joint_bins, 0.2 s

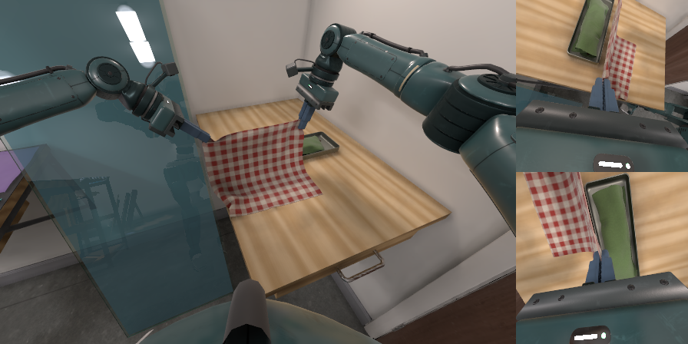R joints 97 16 -89 39 105 -90 -86, 636 -148 963, 2 25 -97, 94 32 10, 2. L joints 96 47 -92 89 122 -56 -32, 547 115 982, 18 -69 -70, -92 -37 12, 2. Torso joints 314. Base. Head -2 42. Camera 113 -3 1249, 74 -3 -67, -4 -100 0

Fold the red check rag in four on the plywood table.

127 149 119 166 133 147 142 7 124 137 124 150 109 149 127 7 129 128 128 128 128 128
